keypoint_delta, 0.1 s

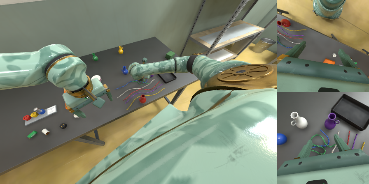R 42 517 486, 25 79 56, 96 -12 -26, 72. L -170 350 162, 0 100 0, -78 0 -63, 110. Camera 576, 0 83 55, 100 0 0

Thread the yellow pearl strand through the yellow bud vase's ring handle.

R501493499475511477480512504 L500500500
